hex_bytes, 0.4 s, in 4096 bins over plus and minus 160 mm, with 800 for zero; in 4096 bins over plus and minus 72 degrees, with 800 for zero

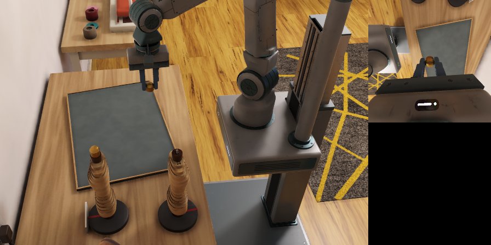R -98 703 934, -1 100 1, -98 -1 -20, 24. Base. Camera 1014, 0 67 74, 100 -1 0

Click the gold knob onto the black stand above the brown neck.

DB16987A98008077EBDA0800800800
